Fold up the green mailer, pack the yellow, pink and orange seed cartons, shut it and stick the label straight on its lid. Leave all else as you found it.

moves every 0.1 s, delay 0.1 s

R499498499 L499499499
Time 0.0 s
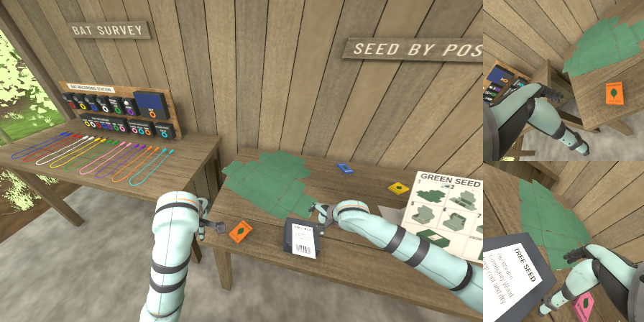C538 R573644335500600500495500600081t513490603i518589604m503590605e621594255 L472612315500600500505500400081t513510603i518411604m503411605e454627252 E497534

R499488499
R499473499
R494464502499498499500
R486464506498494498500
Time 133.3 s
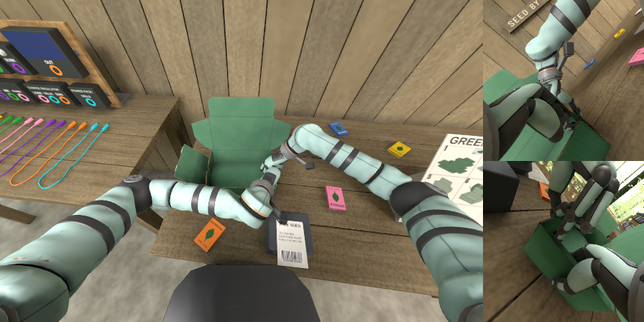C553 R529633332505600500400505493010t514529604i518550604m503551603e598586283 L528620318520589541461546420000t518463568i514458605m505463562e436592291 E500544

Ri500502500 L500501502i501508497e500496503
Rt500496500i500502501m500503501 L497489501e499493505
Rt499496500i500503501m500503501 L487476498i502510496e489492504
Rt499496501 L476468494i500501500e479490502
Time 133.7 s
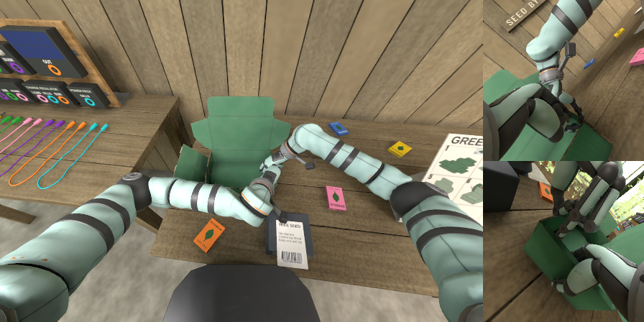C553 R529633331505600500400505493016t514526604i518554604m503554604e597585281 L527618318519590540461544419000t518463568i515463603m505463562e435590290 E500544

Rm500502501 L466467491i500498501e470489501
Ri500501500 L460468491e464487499
L457472494499501501500i499497501e459482497
L455476498497502503500e453474496
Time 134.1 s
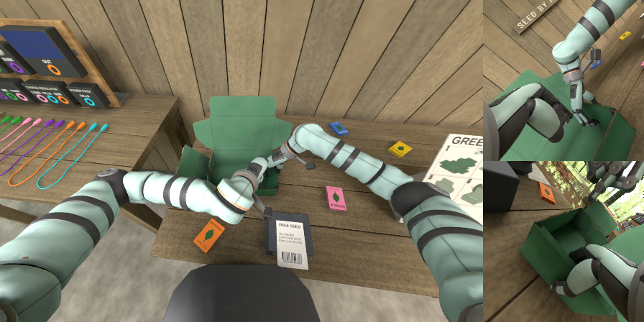C553 R529633331505600500400505493023t513521605i518557605m503557605e598585281 L511603315519590539461544419000t518463568i515463604m505463562e418584291 E500544

L452482503492507507500e446460493
L451488508487512510500e442448488
L450491510485514511500
Ri499499500 L450492510484514511500
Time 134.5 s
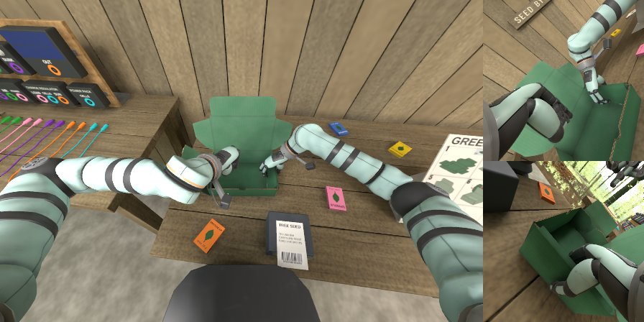C553 R529633331505600500400505493024t513521605i518558605m503557605e598585281 L490597316513596524446527421000t518463568i515462604m505463562e394564285 E500544

L450493511484513511500
L454493511485512510500
Rt500501499i500498500 L472494507491508506500
hold
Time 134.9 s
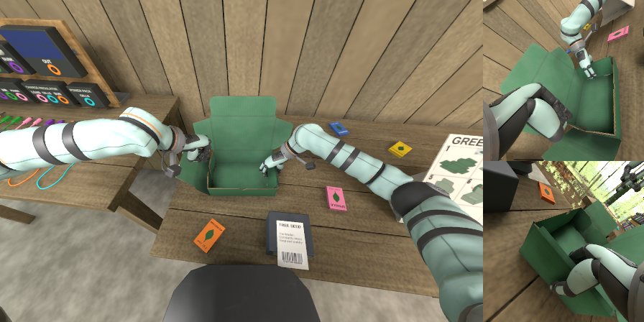C553 R529633331505600500400505493024t513521605i517557605m503557605e598585281 L469594320501600501429501429000t518463568i515462604m505463562e383549276 E500544

hold
hold
L500498499
hold
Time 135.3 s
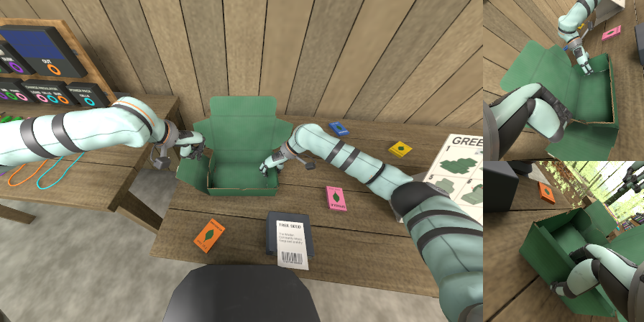C553 R529633331505600500400505493023t513521604i517557605m503557605e598585281 L468594320500600500428500430000t518463568i515462604m505463562e383549276 E500544

L500499499
R501499499i501499500
Rt500502500
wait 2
R503496498500505505500t500499500m500495500
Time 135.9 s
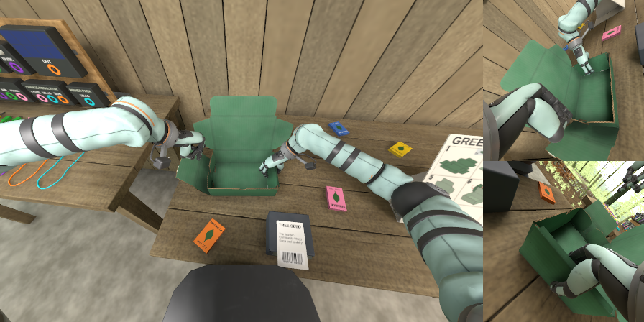C553 R529633331505600500400505493023t513522604i518557605m503557605e598585281 L468594320500600500428500430000t518463568i515462604m505463562e383549276 E500544

R505494498500509511500
R505496498500506511500i499500500
R504498499500502508500t501516496i499490497m501497498
R503498499500500506500t503531488i499481493m501493496
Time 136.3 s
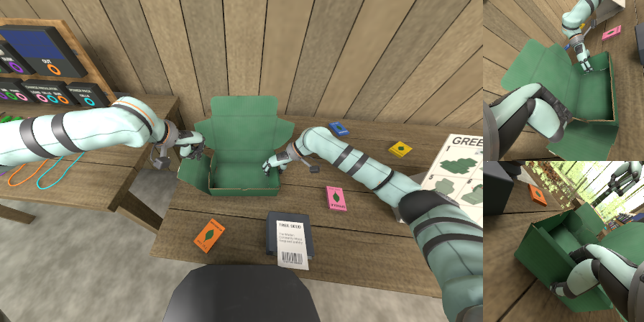C553 R530632331492600500400492501023t513520604i518556605m503554606e602588276 L468594320500600500428500430000t518463568i515462604m505463562e383549276 E500544

R502499499500500504500t505540479i499474488m501488494
R502499499500500502500t504531483i499478489m500489495
Rt504525486i498478489m500489495
Rt504525486i499477488m500488495
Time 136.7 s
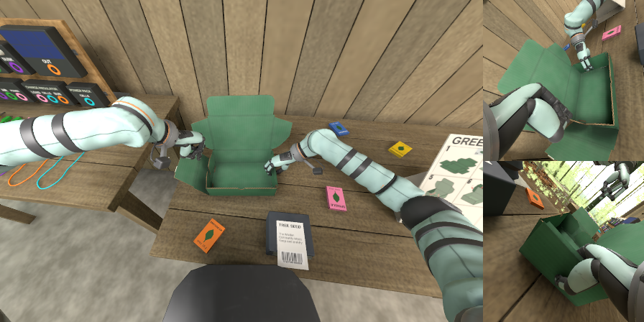C553 R531632331486599500401486501003t513535601i517550604m504551603e603589274 L468594320500600500428500430000t518463568i515462604m505463562e383549276 E500544

Rt504526485i499476488m501487495
R499499499500500495500t504527484m501488495
R499499499500500490500
R499498499500500488500
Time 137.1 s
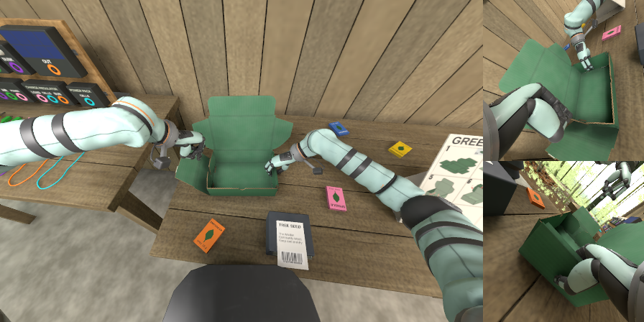C553 R531632331492600500400492501003t513533602i518548604m505549604e602587276 L468594320500600500428500430000t518463568i515462604m505463562e383549276 E500544

R499498499500500488500
R499499499500500493500t505529483m499490495
R500499499
hold
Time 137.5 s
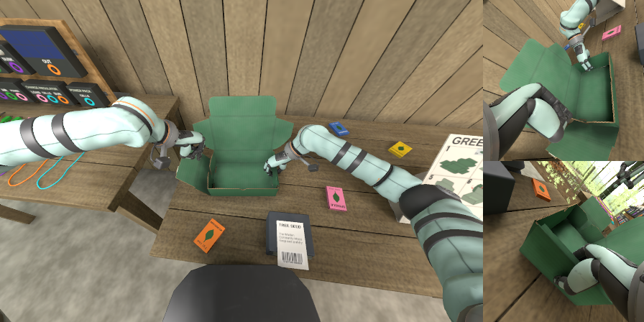C553 R531632331505600500400505501003t513532602i518547604m504548604e601585279 L468594320500600500428500430000t518463568i515462604m505463562e383549276 E500544

hold
R500500499 L519504497504499496500
R500501499500500499500 L538509495508498493500
R500502499 L545511494509498492500
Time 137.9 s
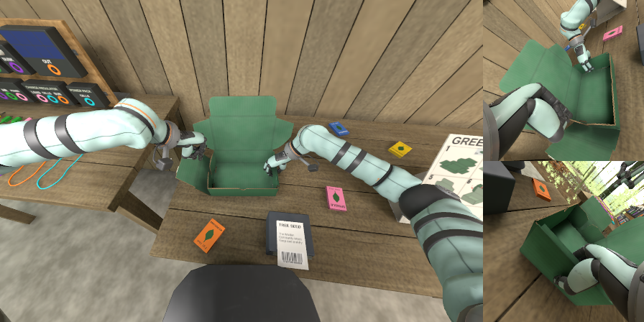C553 R531632331505600500400505501003t513532602i518547604m504548604e601585279 L472595320502600503429503430000t518463568i515462604m505463562e385551278 E500544

R500502499 L545511494509498491500
L545511493509498491500
R500499499 L545511493509498491500
L544511494509498491500
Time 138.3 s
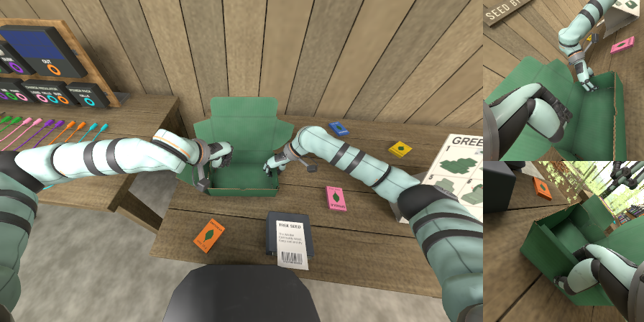C553 R531633331505600500400505501003t513532602i518547604m503548603e601585279 L495601318516597518433524429000t518463568i515462604m505463562e400570287 E500544

L544512494509498492500
L544513494509498492500
L544514496508498493500
L543517498505499496500
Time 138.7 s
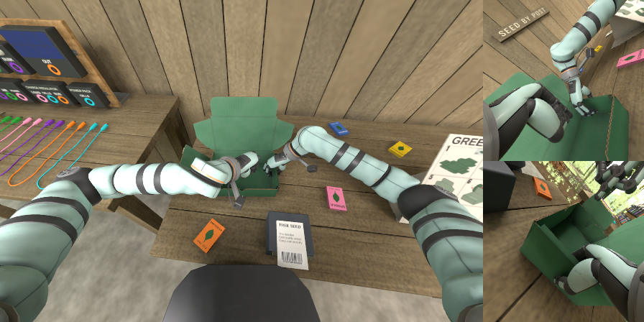C553 R531633331505600500400505501003t513532602i518547604m504548603e601585279 L515607317526592530440540431000t518463568i515462604m505463562e417588288 E500544

L539519500e537517500
L526521501501500499500e524510499
L513520500
L504515499
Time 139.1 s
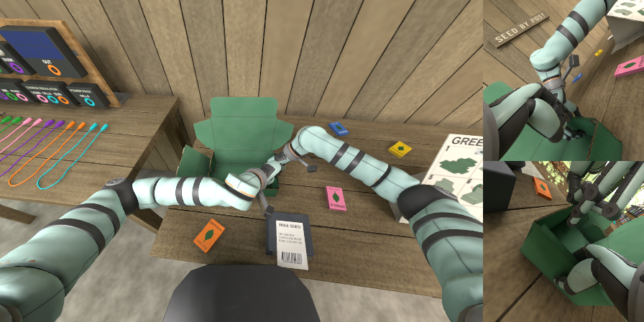C553 R531633331505600500400505501003t513532602i518547604m503548603e600585279 L528615317528590533441544432000t518463568i515462604m505463562e427593288 E500544

L500509499
L499506500
L499508500i500498501
L499511500
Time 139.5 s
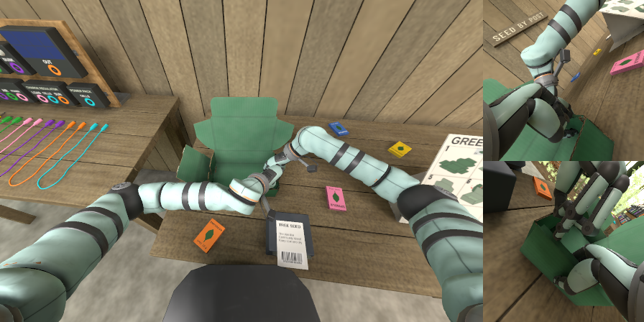C553 R531633331505600500400505501003t513532602i518547604m503548603e600585280 L530619317529589534441545432000t518463568i515462604m505463562e429595286 E500544

L499513500i500498501
L500513501
hold
L501513503
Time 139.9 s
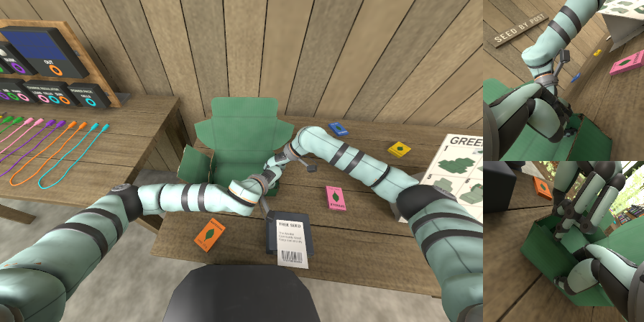C553 R531634332506600500400506501003t513532602i518547604m503548603e601586281 L530619318530589535442546433000t518463568i514458605m505463562e429596287 E500544

hold
hold
R500500500t504529484i499481490m500493496
R500501500t503522489i499486493m500495498
Rt502516493i499490495m500497499 Li500501499
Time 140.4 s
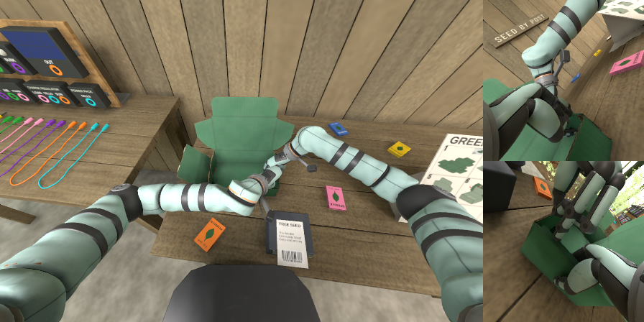C553 R531634332506600500400506501003t513532603i517547604m503548603e601586281 L530619318530589535442546433000t518463568i514458605m505463562e429596287 E500544

R500502500t502513495i500492496m501499499 Li500502499
Rt502511497i502493498m501499500
Rt502509497i501494498m501500500
Rt502508498i501495499
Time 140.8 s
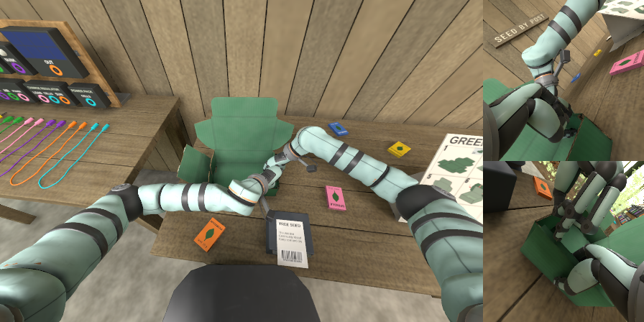C553 R531634332506600500400506501005t512530603i518548604m504549604e600586281 L530620318530589535442546433000t518463568i514460605m505463562e429596287 E500544

Rt502507498i500496499
Rt501506498m499500500
Rt501508498i499495499m499498500
Rt501506499i500496499
Rt500502500i500499500m501499500 L500514502
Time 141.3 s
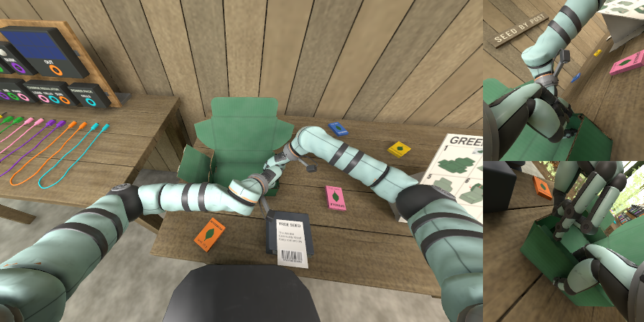C553 R531634332506600500400506501006t513530603i518548604m503549604e600586281 L530620318530589535442546433000t518463568i514460605m505463562e429596287 E500544

Rt500499500i500501500m501501500 L500515502
Ri500502500m501502500 L501516502
Rt500498500i500502500m500503500 L501517502
Rt500498500i500503500m500503500 L501500501500500500500
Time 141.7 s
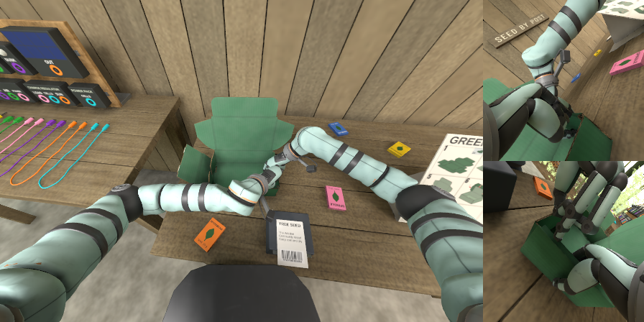C553 R531634332506600500400506501009t512528604i518549604m504550604e600586281 L530620318530589535442546433000t518463568i514459605m505463562e429597287 E500544

R501499501t501496500i500504500m500505500 Li500501499
L501501501
Ri500503500 Li500500499
hold
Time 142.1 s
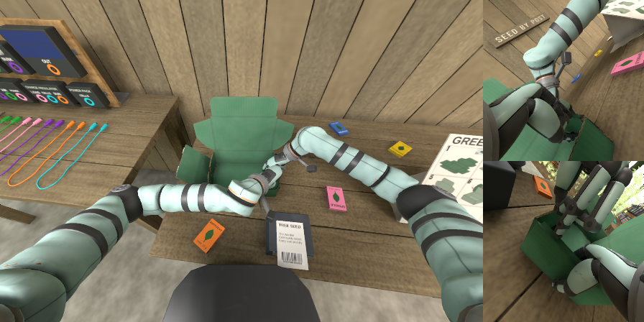C553 R531634331506600500400506501017t513525604i518554605m504555604e600585279 L530619317531589535442546433000t518463568i515462604m505463562e428597285 E500544

Li500499499
Ri501499499 Li500499500
L499499499i500498500
L495490498498499502500i500497500
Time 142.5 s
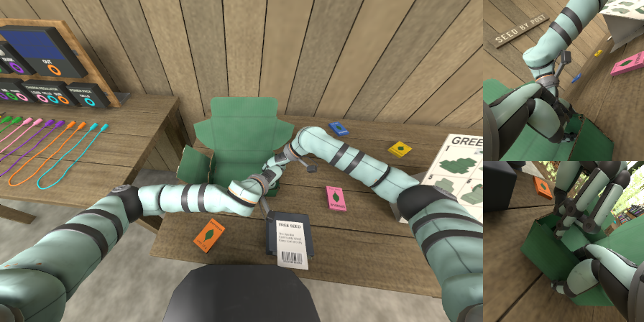C553 R531634331506600500400506501019t513524604i518555605m504555604e600585279 L530619317531589535442547433000t518463568i515462604m505463562e428597285 E500544

Ri500498500 L489479497498497503500i499497500
L478473495499493502500i500499500e490494502
L468472492499490500500e484498497
L463472491500488500500e483503493
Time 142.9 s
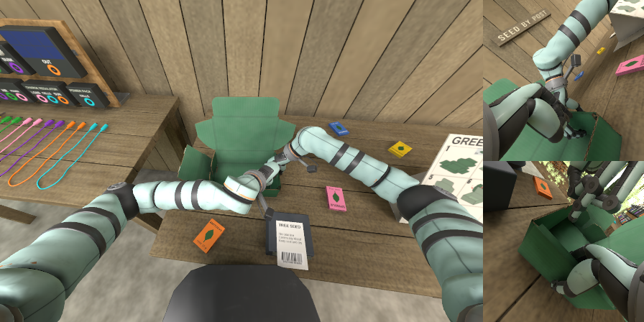C553 R531634331505600500400505501019t513524604i519554604m504555604e600585279 L524611316526590535445543429000t518463568i515462604m505463562e426595286 E500544

L461472493500488501500i499497501e485503493
Ri499499500 L460476496498492503500e479497495
L457481499495497505500e470487498
L455486504491504507500i500499500e458473500
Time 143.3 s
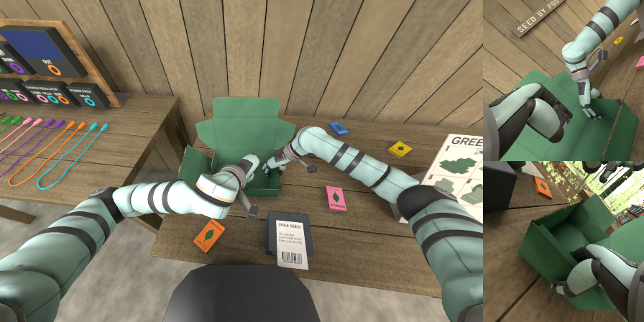C553 R531634331505600500400505501019t513524604i518554604m504555604e600586279 L505599313519591536455540420000t518463568i515461604m505463562e414593283 E500544

Rt500501499 L454491508487510510500i500499500e451461498
L454493510486512511500
Rt499502499 L454493510486512510500
Ri500498499 L455494510486513510500
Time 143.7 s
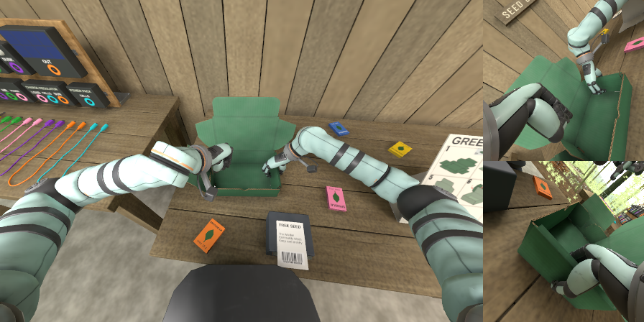C553 R531634331506600500400506501019t513523603i518554604m504555604e601586279 L485596316509598516439518423000t518463568i515462604m505463562e394576280 E500544

R500499499 L459494510487512509500
L475495506491507506500
L492497501
Rt500502500i500499500
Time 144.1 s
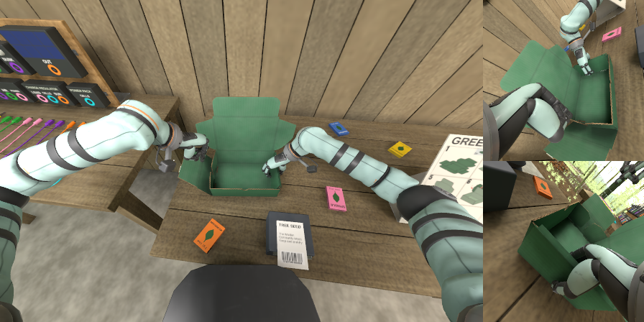C553 R531634331506600500400506501018t512523603i518553604m504555604e601586279 L471594320500600500428500430000t518463568i515462604m505463562e387567277 E500544

hold
Rt501503500
Ri501499500
R500498498500500503500t500498501i500504501m499497501
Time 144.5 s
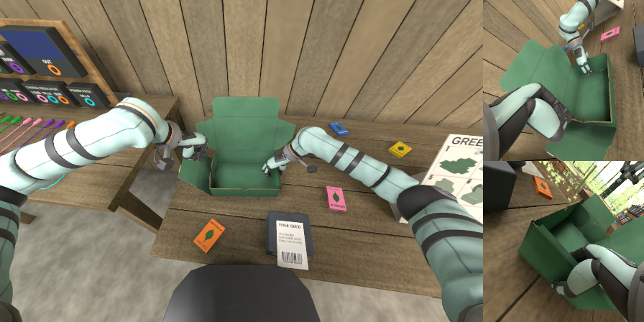C553 R531634331506600500400506501018t512524604i518553604m504555604e600586279 L470594320499600500428499430000t518463568i515462604m505463562e387566277 E500544

R501496496501501509500t500497501
R503495496501501511500m500497501
R504496497500500509500t501508498i500496499m500499499
R503498498500500507500t503525492i499485496m501494497
